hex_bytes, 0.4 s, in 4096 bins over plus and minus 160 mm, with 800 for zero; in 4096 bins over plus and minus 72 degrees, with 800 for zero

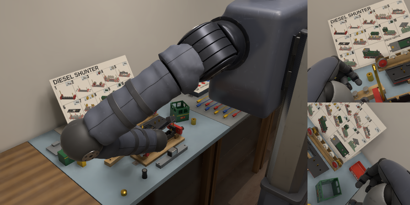R 184 513 1259, 0 100 0, -93 0 36, 13, tips 15 27 124, 15 67 126, 7 44 74, -10 40 66, -21 39 59. L -71 667 925, -6 85 52, 74 38 -55, 13, tips 15 -27 124, 15 -67 126, 6 -43 74, -10 -41 66, -21 -39 59. Base. Camera 774, 0 48 88, 100 0 0

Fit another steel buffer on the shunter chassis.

800800800800800800DD78008008008008008008008008008008008008008008007B264A866705545783DC6800800800800800800800800800800800800800800800800800800
